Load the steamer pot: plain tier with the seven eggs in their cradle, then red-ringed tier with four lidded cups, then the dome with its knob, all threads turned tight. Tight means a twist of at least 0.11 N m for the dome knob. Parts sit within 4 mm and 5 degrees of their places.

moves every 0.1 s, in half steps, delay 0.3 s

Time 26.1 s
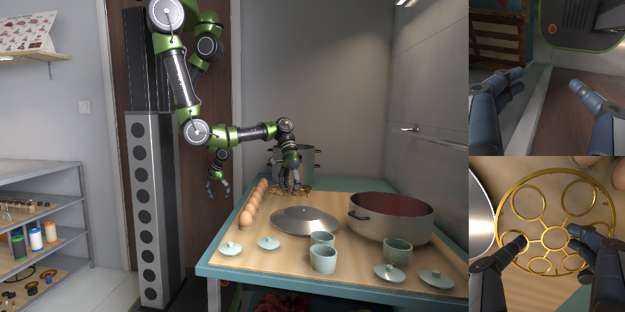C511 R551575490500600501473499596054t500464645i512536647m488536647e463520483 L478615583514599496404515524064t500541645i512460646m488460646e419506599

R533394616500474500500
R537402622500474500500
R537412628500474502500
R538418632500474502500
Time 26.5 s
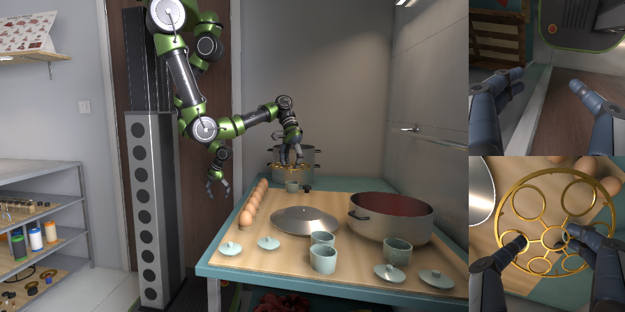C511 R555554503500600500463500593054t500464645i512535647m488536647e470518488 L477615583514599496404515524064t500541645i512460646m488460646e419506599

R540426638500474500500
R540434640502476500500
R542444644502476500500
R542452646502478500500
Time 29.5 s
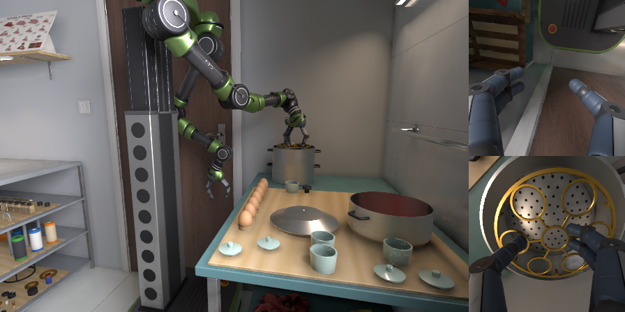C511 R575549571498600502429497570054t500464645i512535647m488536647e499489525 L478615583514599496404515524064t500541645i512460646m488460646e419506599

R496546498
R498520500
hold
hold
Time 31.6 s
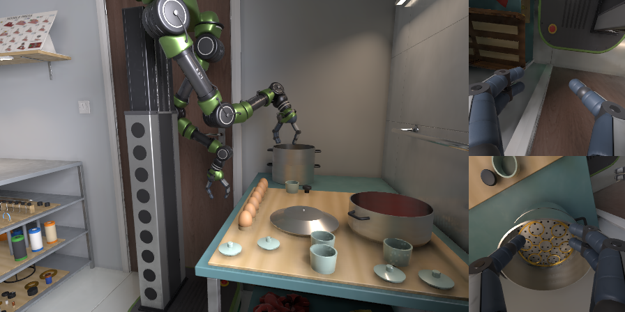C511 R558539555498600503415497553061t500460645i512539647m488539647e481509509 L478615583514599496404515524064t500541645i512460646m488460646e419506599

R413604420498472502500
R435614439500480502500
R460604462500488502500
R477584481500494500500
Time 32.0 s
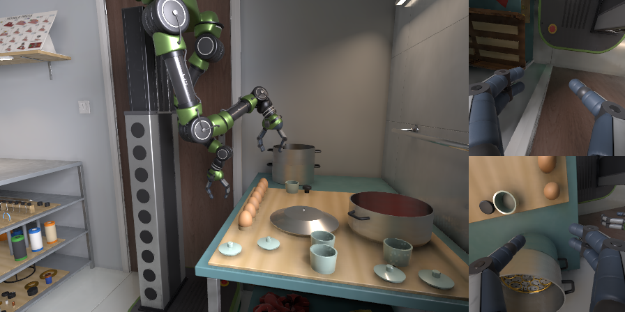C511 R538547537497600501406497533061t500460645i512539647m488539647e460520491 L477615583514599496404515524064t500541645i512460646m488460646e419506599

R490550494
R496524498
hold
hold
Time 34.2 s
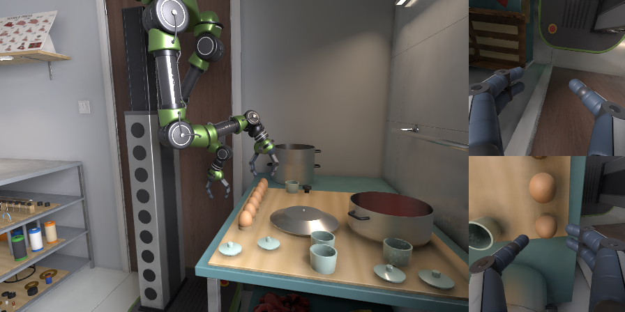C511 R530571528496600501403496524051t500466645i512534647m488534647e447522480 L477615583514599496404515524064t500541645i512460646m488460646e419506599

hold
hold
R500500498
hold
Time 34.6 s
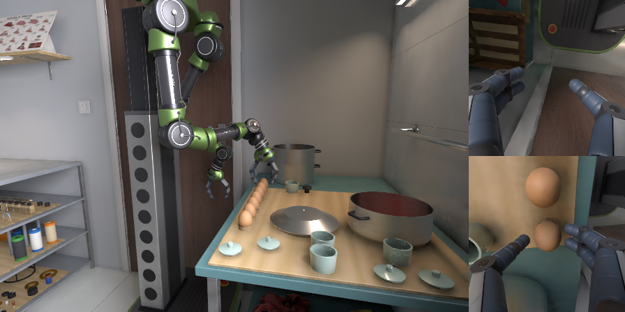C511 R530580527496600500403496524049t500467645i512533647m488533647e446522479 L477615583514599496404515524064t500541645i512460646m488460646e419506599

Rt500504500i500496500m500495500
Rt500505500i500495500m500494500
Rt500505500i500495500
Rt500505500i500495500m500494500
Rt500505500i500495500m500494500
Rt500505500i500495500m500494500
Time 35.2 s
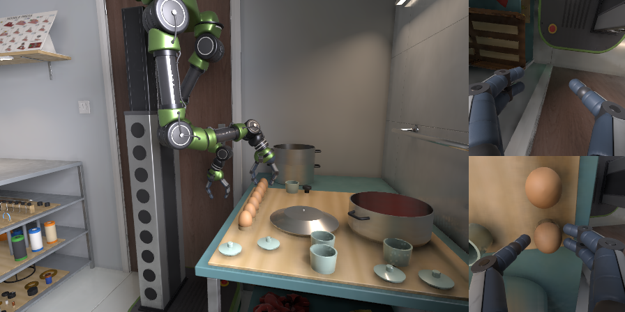C511 R530580527497600501403496524042t500470645i512529647m488529647e446522479 L477615583514599496404515524064t500541645i512460646m488460646e419506599

R500500500t500501500i500495500m500499499
Ri500498500m500500499
Rt500504499i500498499m500495498
Rt500508498i500495498m500492498
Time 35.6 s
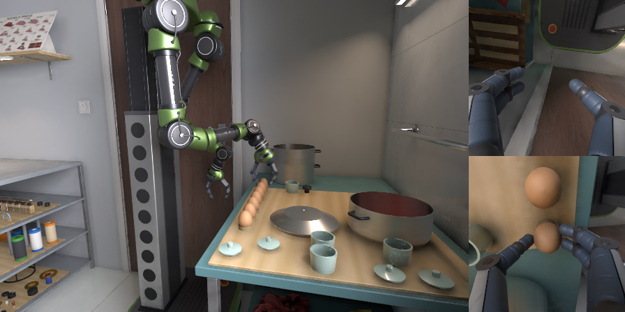C511 R530580527497600501403496524034t500474646i512525647m488526648e446522479 L477615583514599496404515524064t500541645i512460646m488460646e419506599

R500496500t500507498
R500472500
R500440502m500493499
R504398506
R509368512500498500500
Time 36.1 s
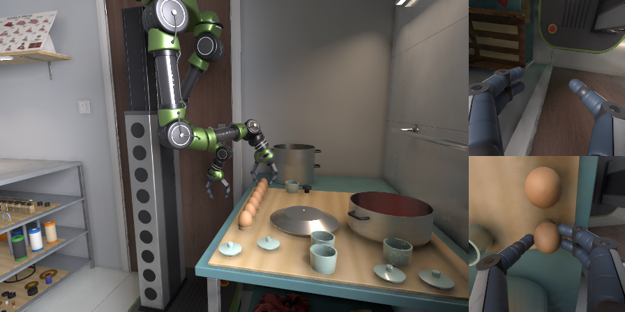C511 R530580527497600501403496524033t500474645i512524646m488525647e446522479 L477615583514599496404515524064t500541645i512460646m488460646e419506599

R523350529500496500500
R536348548500494502500t500508498i500495499m500492498
R555360572500494502500t500509498i500494499
R570378591500492502500m500491498
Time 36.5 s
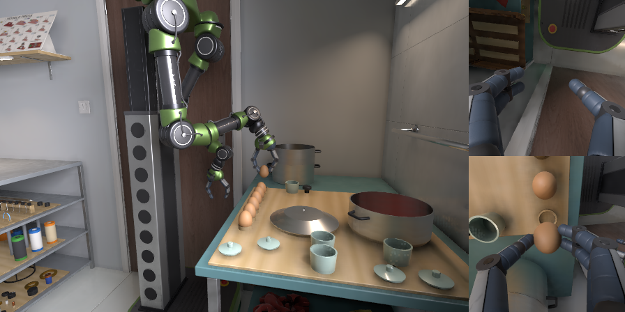C511 R531563529497600501403497523033t500474645i512524646m488525647e448522480 L477615583514599496404515524064t500541645i512460646m488460646e419506599

R585408610500492500500
R595434620500492500500
R601464628500492500500t500506499i500496499m500494499
R602486633500492500500t500507498m500493498
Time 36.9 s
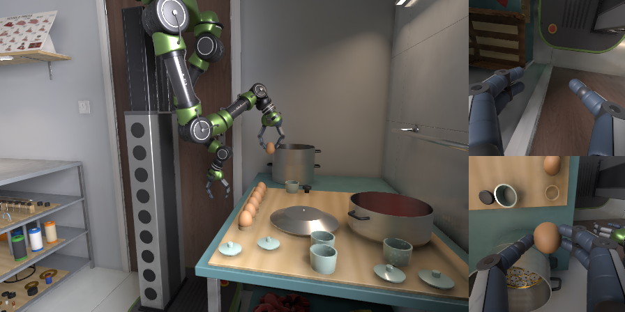C511 R541540541496600501402496519032t500475645i512524647m488525647e462520492 L477615583514599496404515524064t500541645i512460646m488460646e419506599

R602512633t500508498i500495499m500492498
R601532628502494498500t500509497i500494498
R589554614
R576566597
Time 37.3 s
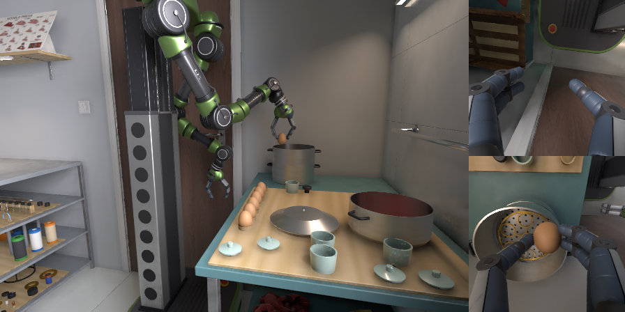C511 R561534566495600499401495515032t500474645i512524647m488525647e485505514 L478615583514599496404515524064t500541645i512460646m488460646e419506599

R553570570502498498500m500491498
R532566543
R513548521
R504526506
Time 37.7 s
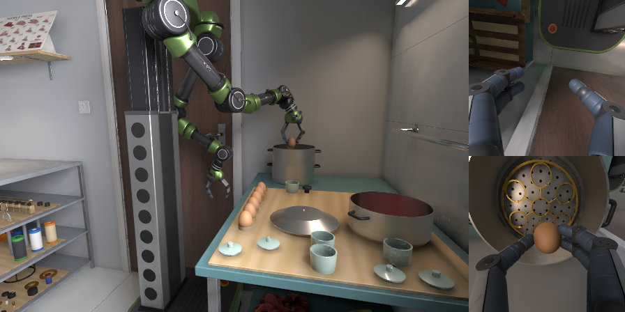C511 R574543583495600499401495513032t500475645i512524646m488525647e495493525 L478615583514599496404515524064t500541645i512460646m488460646e419506600

hold
R498502498502500498500t500506499i500496499m500494499
hold
Rm500493498
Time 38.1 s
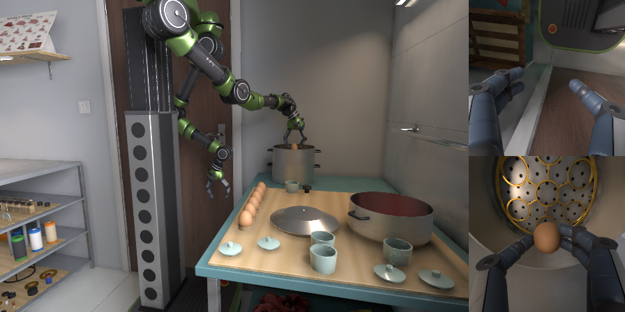C511 R577550587495600500401496512032t500475645i512524646m488525647e500484530 L478615583514599496404515524064t500541645i512460646m488460646e419506600

R498506500
R498514498
R498524498
R498532498
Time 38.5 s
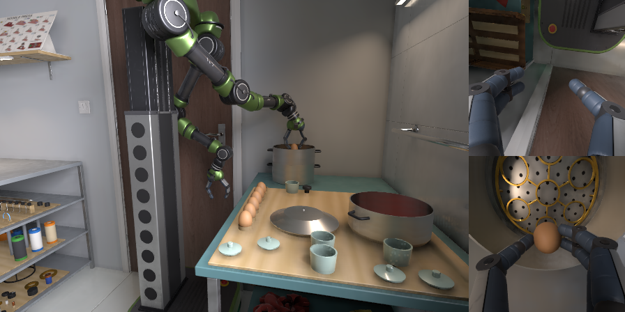C511 R577551587496600500401496512033t500474645i512524646m488525647e499484530 L478615583514599496404515524064t500541645i512460646m488460646e419506599

R498534498
R498530498
R498518498
hold
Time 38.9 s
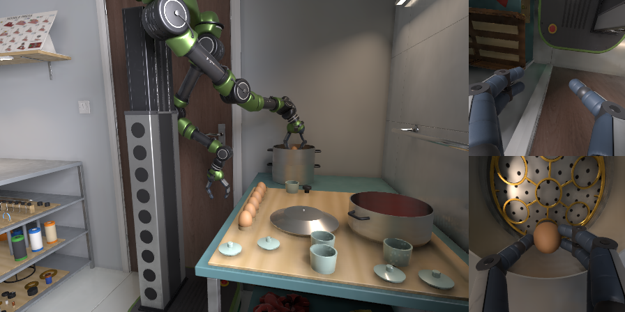C511 R577555587496600500401496512033t500474645i512524646m488525647e500483530 L478615583514599496404515524064t500541645i512460646m488460646e419506599

R496506498t500507498i500495499
Rt500508498m500492499
Rt500509497i500494498m500492498
Rt500508498i500495499m500493499
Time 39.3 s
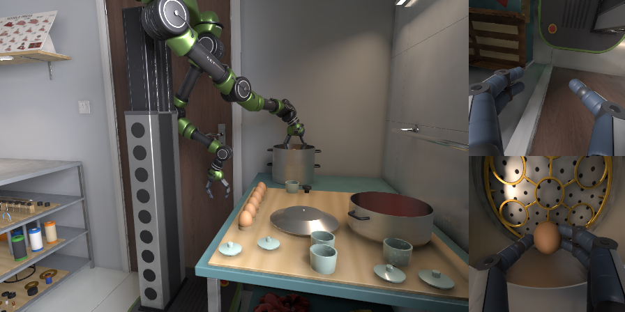C511 R577558587496600500401496512033t500474645i512524646m488525647e501481531 L477615583514599496404515524064t500541645i512460646m488460646e419506599

R496504498t500503499i500498499m500497499
R496500498500498500500t500499500i500501500m500501500
Rt500498500i500502500m500502500
R496498498500500500500t500497500i500503500m500503500
R496480498t500497500i500503500m500503500
R498452498t500497500
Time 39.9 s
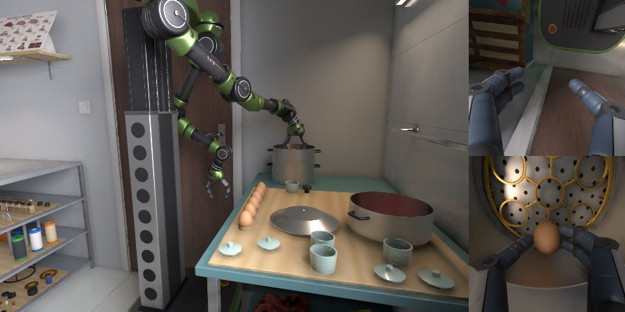C511 R577558587496600500401496512034t500474645i512525646m488526647e501481531 L478615583514599496404515524064t500541645i512460646m488460646e419506599

R498430498i500502500
R500424494502504500500
R505436484510516502500
R509452470522534507500
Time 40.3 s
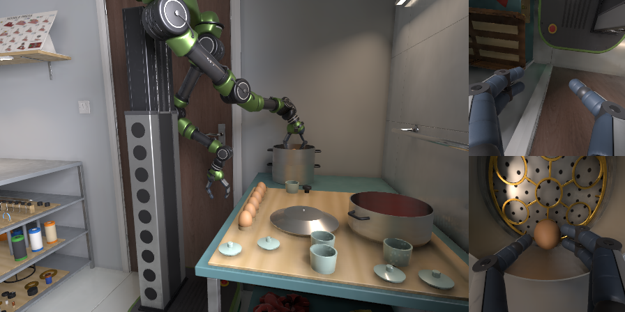C511 R577553587496600501401496512041t500470645i512528646m488529647e500483530 L478615583514599496404515524064t500541645i512460646m488460646e419506599

R512470458534552511500i500501501
R512480452541564514500
R508484454545568514500
R506484456546570512500
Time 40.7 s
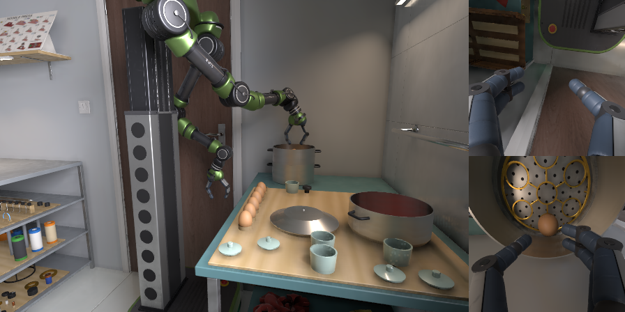C511 R578543585495600509403493523042t500470645i512529646m488530647e499486527 L478615583514599496404515524064t500541645i512460646m488460646e419506599

R502482458546572512500
R500480458546572512500
R496478456547572514500
R494476456547570514500
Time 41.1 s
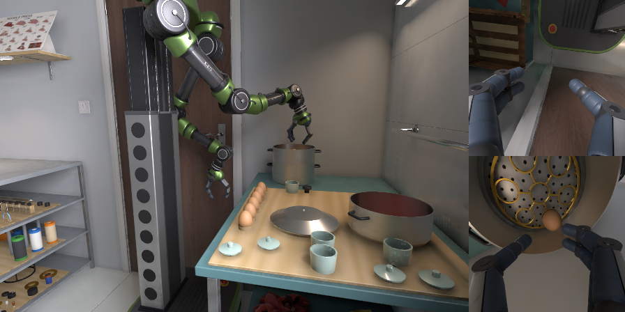C511 R580540578497593536420476555043t500469645i512530647m488530647e499494518 L478615583514599496404515524064t500541645i512460646m488460646e419506599

R490472452545572514500
R486470451545572514500
R482470449545572516500
R478470447545572518500
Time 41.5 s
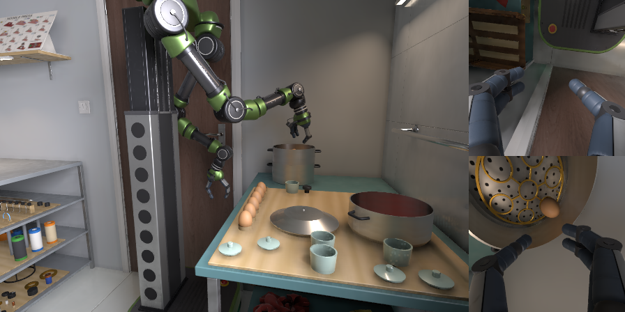C511 R580536570514578561456449574043t500469645i512530647m488530647e493504506 L478615583514599496404515524064t500541645i512460646m488460646e419506599

R474472445543572520500
R468474443541572520500
R464478442541572522500
R461482440541572524500
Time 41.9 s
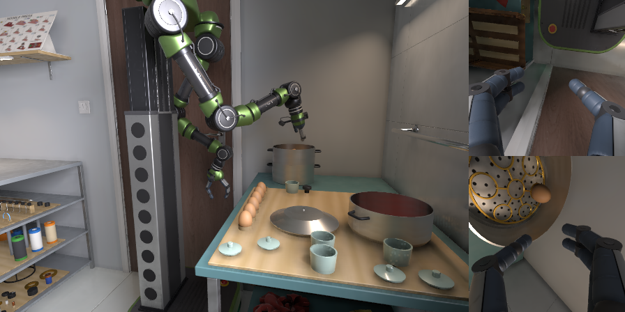C511 R578531563533564569489430570043t500469645i512530647m488530647e486510500 L478615583514599496404515524064t500541645i512460646m488460646e419506599

R457488438539572528500
R453494438537572530500
R449504438535572534500
R447514438533570535500
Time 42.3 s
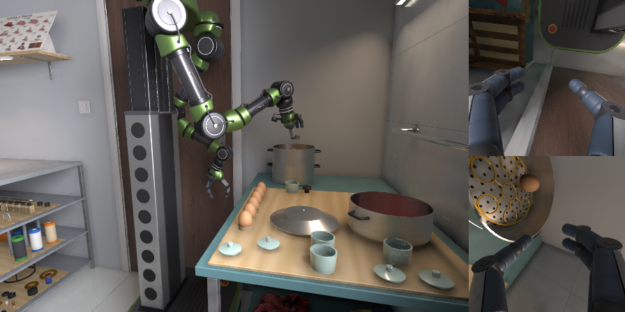C511 R573527553555554564526416548043t500469645i512530647m488530647e476516493 L478615583514599496404515524064t500541645i512460646m488460646e419506599

R443524439530570539500
R441532439528570541500
R436544441526570545500
R434552443522568547500
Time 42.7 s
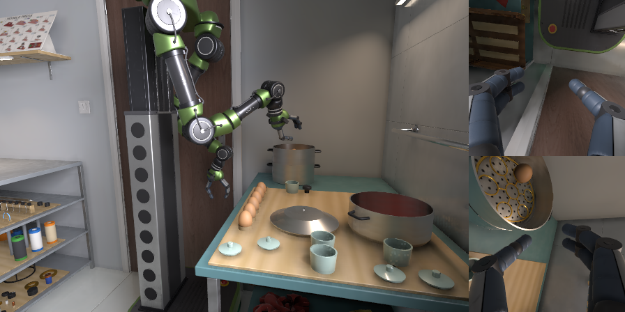C511 R565528542568554549556418513043t500469645i512530647m488530647e466520487 L477615583514599496404515524064t500541645i512460646m488460646e419506599

R432562445520568549500
R430568447518566551500
R430574447516566553500
R428578449514566557500
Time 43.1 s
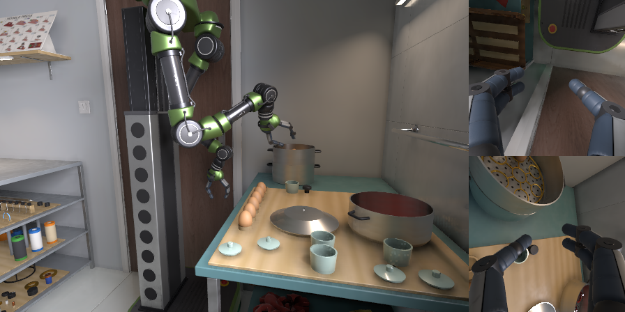C511 R553537530567569526574439470043t500469645i512530647m488530647e454522482 L477615583514599496404515524064t500541645i512460646m488460646e419506599

R428582451512566557500
R428584453511564559500
R432582457510560556500
R438574461508556552500
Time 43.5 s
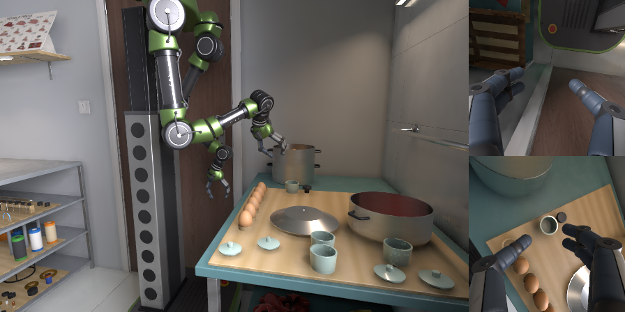C511 R542549522552585511572464440043t500469645i512530647m488530647e448522479 L477615583514599496404515524064t500541645i512460646m488460646e419506599

R449560468506548544500
R463546476505538534500
R477528485503522520500
R488514493502510510500
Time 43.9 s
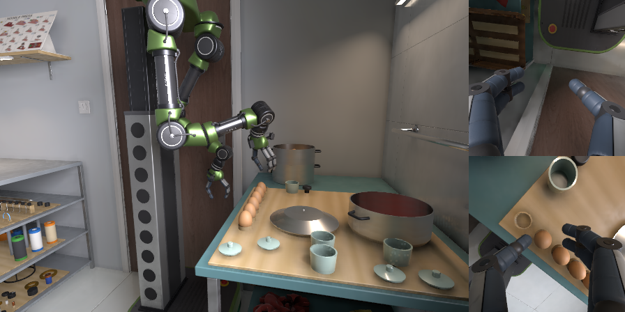C511 R529564514522598502551491414043t500469645i512530647m488530647e443522477 L477615583514599496404515524064t500541645i512460646m488460646e419506599

hold
hold
hold
R502508502t500496501i500503500m500503500
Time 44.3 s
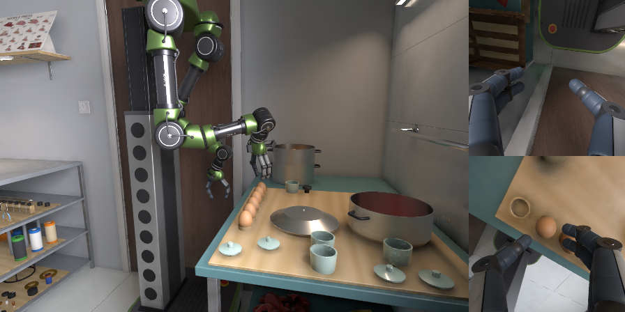C511 R526568512513599502543496410043t500469645i512530647m488530647e442522477 L477615583514599496404515524064t500541645i512460646m488460646e419506599

R502520504
R502540504
R500554502t500499500
R500556500
R500548500m500501500
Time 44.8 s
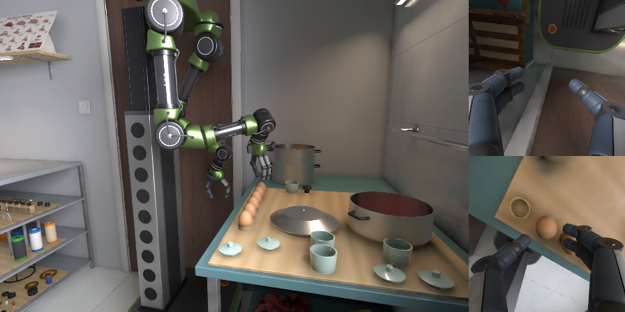C511 R526570513512599502543496410048t500466646i512532647m488532647e443522477 L477615583514599496404515524064t500541645i512460646m488460646e419506599

R500530500
hold
hold
hold
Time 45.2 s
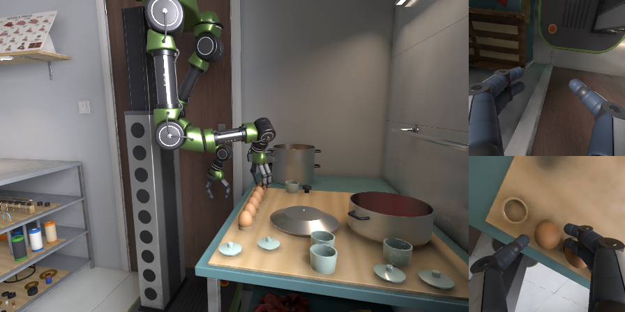C511 R526578513512599502543497410049t500466646i512532647m488532647e443522477 L477615583514599496404515524064t500541645i512460646m488460646e419506599

Rt500505500i500495500m500495500
Ri500494500
Rt500505500m500495500
Rt500506500i500494500m500494500
Rt500506500i500494500m500494500
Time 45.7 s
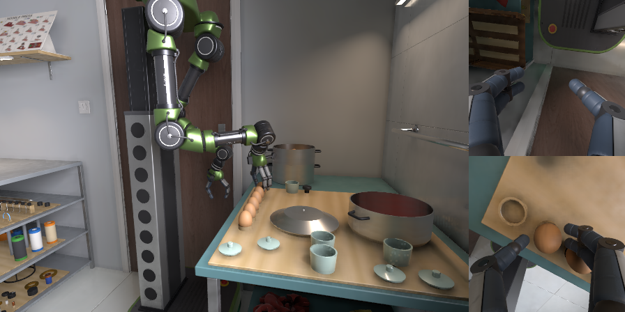C511 R526580513513599502543496410048t500467646i512532647m488532647e442522477 L477615583514599496404515524064t500541645i512460646m488460646e419506599

Rt500506500i500494500m500494500
Rt500502499i500498499m500498499
Rt500505498i500496498m500496498
Rt500508497i500494498m500493498
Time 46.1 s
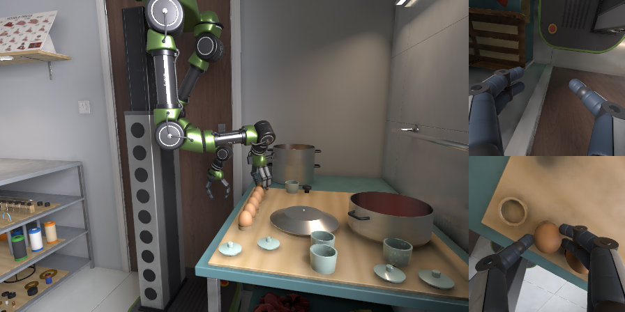C511 R526580513513599502543496410034t500474646i512524647m488526647e442522477 L477615583514599496404515524064t500541645i512460646m488460646e419506599

Rt500510497i500493498m500492498
R498494500
R500472500
R502442502
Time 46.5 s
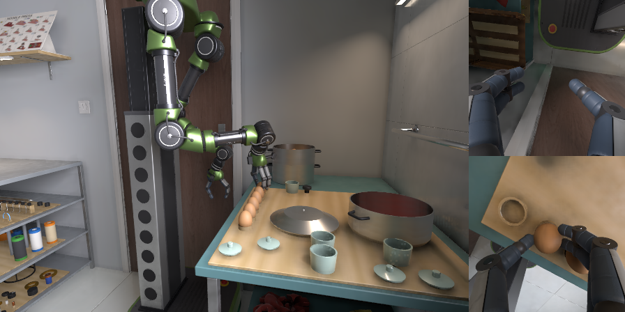C511 R526580513512599502543496410033t500474645i512524647m488526647e442522477 L477615583514599496404515524064t500541645i512460646m488460646e419506599

R517406517500502500500
R535382536500504500500
R556372558500508500500
R571374575500510500500
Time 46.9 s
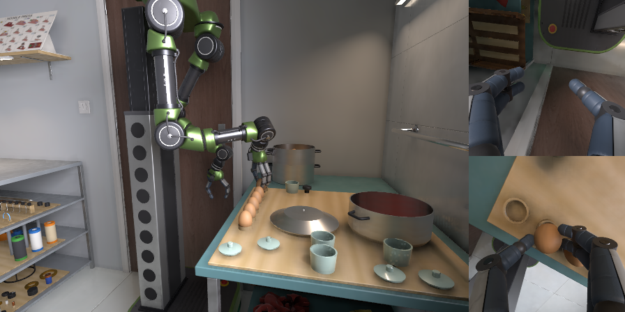C511 R526575513513599502543496410033t500475645i512524647m488526647e442522477 L477615583514599496404515524064t500541645i512460646m488460646e419506599

R584384590500514500500
R592394598500516500500
R598404604500518500500
R602412606500518500500
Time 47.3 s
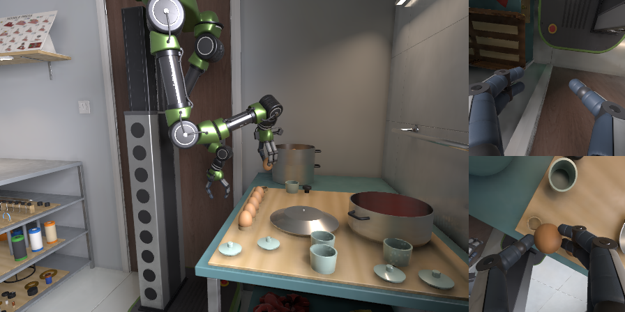C511 R538551525513599501537496407033t500475645i512524647m488526647e459521483 L477615583514599496404515524064t500541645i512460646m488460646e419506599

R605424611502520500500
R607436613502522500500
R609452617502524498500
R611470619500526498500
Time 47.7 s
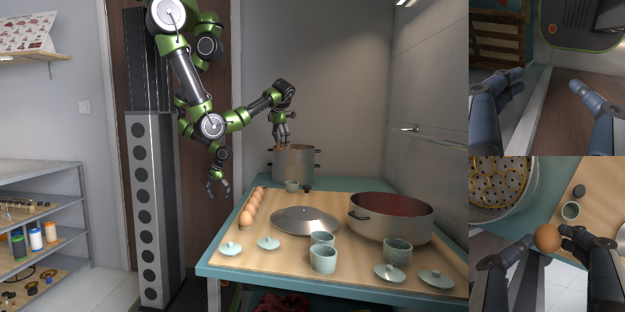C511 R555536543512599499527496404033t500475645i512524647m488526647e481514494 L478615583514599496404515524064t500541645i512460646m488460646e419506599

R609502617500526498500
R601534608502524498500
R580572586502520496500
R558596559502514496500
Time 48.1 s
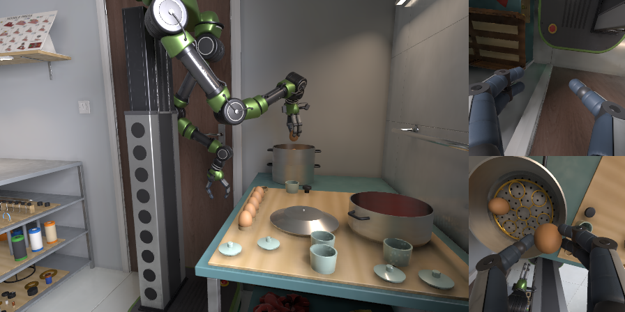C511 R575530564511599497512496401033t500475645i512524647m488526647e498499508 L478615583514599496404515524064t500541645i512460646m488460646e419506599

R531598531502508496500
R513582513
R504550502
R500524498
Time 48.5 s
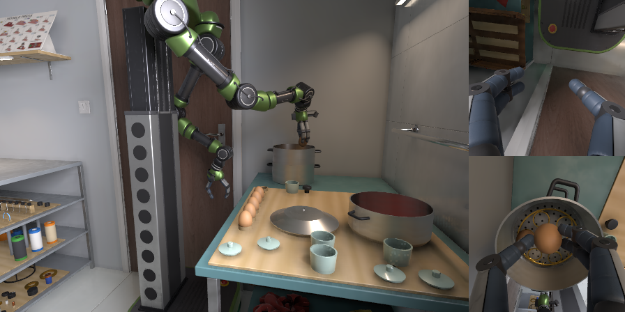C511 R586542576511599496503496400033t500475645i512524647m488526647e506489515 L478615583514599496404515524064t500541645i512460646m488460646e419506599

hold
hold
hold
hold
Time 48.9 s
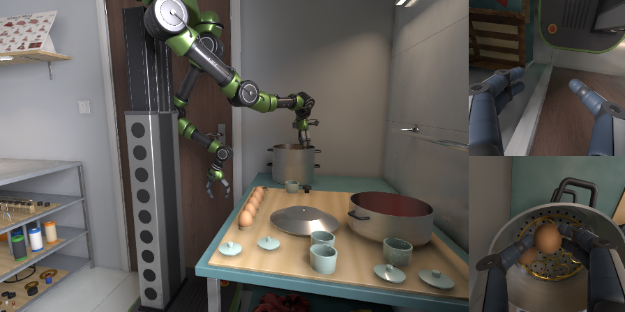C511 R587550577512599497502496400033t500475645i512524647m488526647e507487516 L478615583514599496404515524064t500541645i512460646m488460646e419506600

hold
R496498498
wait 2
R496498498
hold
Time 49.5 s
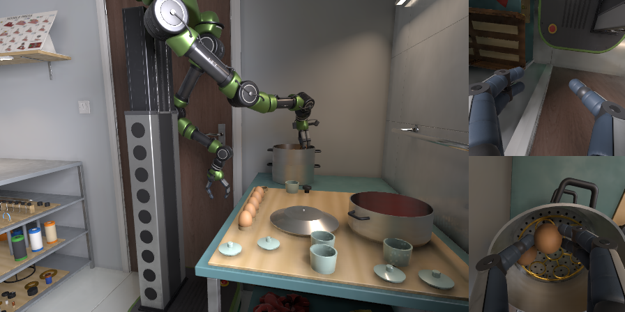C511 R587550577512599497502497400033t500475645i512524647m488526647e507487516 L478615583514599496404515524064t500541645i512460646m488460646e419506599

hold
R498500500
R498502502
R500504504
R500506504
R500520502
R498534500
